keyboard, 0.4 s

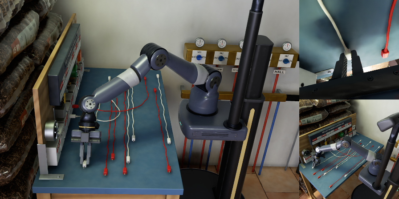R -196 880 1110, 0 86 -50, 100 0 1, 13. Base. Camera 900, 3 47 88, 100 -6 0

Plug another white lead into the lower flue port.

> a2 r57 w1 e12 x13
